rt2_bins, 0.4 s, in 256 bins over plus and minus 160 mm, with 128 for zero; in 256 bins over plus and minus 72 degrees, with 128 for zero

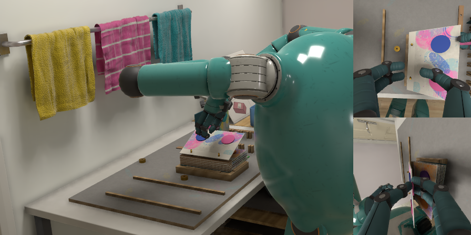R 439 39 136, -30 82 -48, 18 -44 -88, 0, tips 0 -6 145, 12 6 146, -12 7 146. L 333 124 151, 31 13 -94, 34 -94 -1, 27, tips 0 23 130, 12 -21 131, -12 -21 131. Base. Camera -927 1153 655, 78 -57 -26, -60 -80 -7

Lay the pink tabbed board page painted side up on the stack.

0 128 127 124 123 126 128 255 128 119 134 128 134 132 128 134 132 128 128 128 128 128 128 200 128 128 128 128 128 128 128 128 128 128 128 128
